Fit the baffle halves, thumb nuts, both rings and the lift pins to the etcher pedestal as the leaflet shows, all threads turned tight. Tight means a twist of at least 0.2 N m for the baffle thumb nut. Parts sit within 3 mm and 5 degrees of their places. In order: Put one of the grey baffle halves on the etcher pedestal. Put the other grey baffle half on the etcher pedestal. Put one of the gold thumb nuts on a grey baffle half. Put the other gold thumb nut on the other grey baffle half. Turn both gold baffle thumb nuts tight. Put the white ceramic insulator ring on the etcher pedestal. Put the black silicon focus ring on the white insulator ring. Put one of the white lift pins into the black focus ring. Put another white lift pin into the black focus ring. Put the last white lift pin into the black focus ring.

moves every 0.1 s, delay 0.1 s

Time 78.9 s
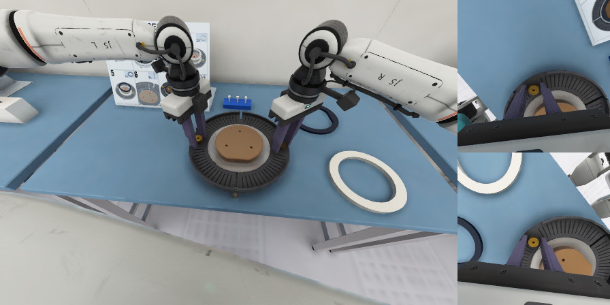C552 R539589327500600500418500443036e596532279 L475589333500600501543499590036e403516310

hold
R500500500500500500464 L500500500500500500464
hold
hold
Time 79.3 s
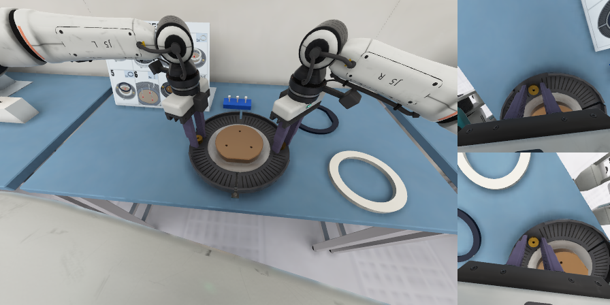C552 R539589327500600500421500439036e596532279 L475589333500600500540500592036e403516310

hold
hold
hold
R499500500500504500500 L500500500500504500500
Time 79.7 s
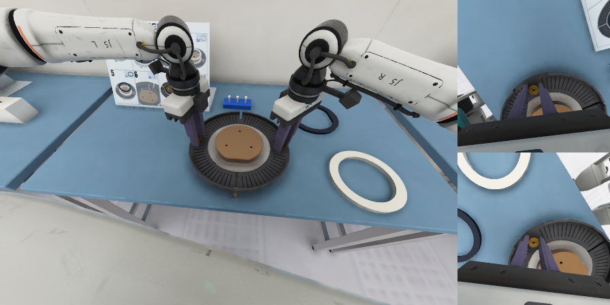C552 R539589327500600500421500439026e596532279 L475589333500600500540500592026e403516310

R499500500500523500500 L500500500500522500500
R499500500500544500500 L500500500500541500500
R500500500500553500500 L500500500500549500500
R500500500500554500500 L500500500500551500500
